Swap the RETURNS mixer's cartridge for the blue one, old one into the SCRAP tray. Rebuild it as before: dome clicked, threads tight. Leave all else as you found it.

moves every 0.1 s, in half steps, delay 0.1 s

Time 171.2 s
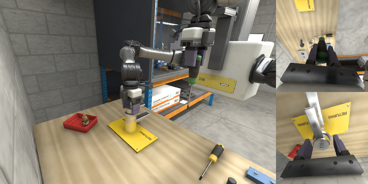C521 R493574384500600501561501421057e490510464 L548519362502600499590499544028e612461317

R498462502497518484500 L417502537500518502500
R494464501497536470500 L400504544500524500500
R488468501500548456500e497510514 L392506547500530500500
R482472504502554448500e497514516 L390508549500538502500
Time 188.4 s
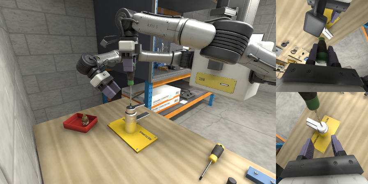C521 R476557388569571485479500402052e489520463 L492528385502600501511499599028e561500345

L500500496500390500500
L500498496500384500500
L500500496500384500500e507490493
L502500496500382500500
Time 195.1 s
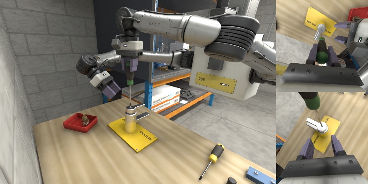C521 R476557388569571485479500402052e489520463 L492528384500600502407499536028e562497343

L504500498500382500500e508482495
L504500498500382500500
L502498500500384500500
L504500500500384500500e508482501
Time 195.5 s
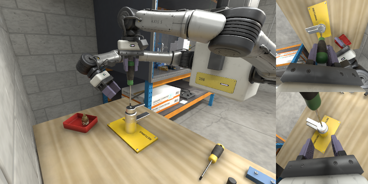C521 R476557388569571485479500402052e489520463 L493528383498600501411499454028e564495342

L504500502502382500500
L504498502502382500500e508478505
L502500504500384500500
L500498504500382500500
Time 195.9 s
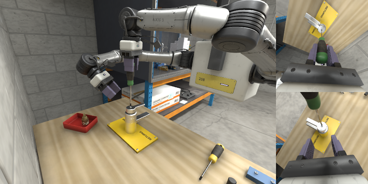C521 R476557388569571485479500402052e489520463 L494528384498600500476499403028e565490343

L500500504500384500500e505478512
L500500504500384500500
L500498504500382502500
L498500502502382502500e505482514
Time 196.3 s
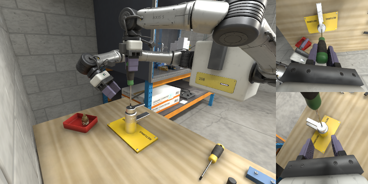C521 R476557388569571485479500402052e489520463 L494528385499600498557499418028e566487346

L498498502500384500500
L498500502500392500500
L498498504500406500500e503484516
L498500500500442500500
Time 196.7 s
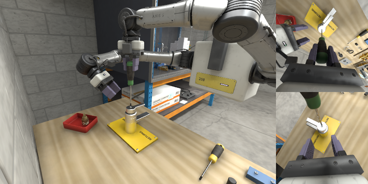C521 R476557388569571485479500402052e489520463 L493528385500600498598500481028e566483349

L498500500500478500500
L500500500
hold
hold
hold
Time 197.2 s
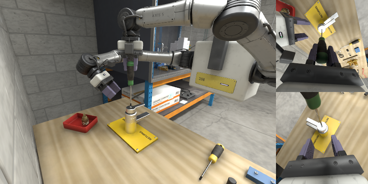C521 R476557388569571485479500402052e489520463 L493528385500600498600500490028e566483350

hold
L500502500
L500504502
L500508502
L500510500500506500500
L502508498500538500500
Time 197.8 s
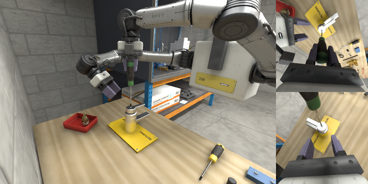C521 R476557388569571485479500402052e489520463 L493529385500600498600500490028e566483350

L502504498500574500500
L502504498500600500500e499514484
L502504496500612500500
L502504496500618500500
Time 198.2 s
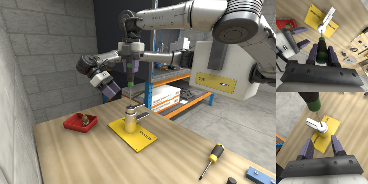C521 R476557388569571485479500402052e489520463 L494530385499600498580500439028e566486346

L500504496500618500500e497518484
L500504496500616500500
L498504496500618500500
L498504496498618500500e495520490
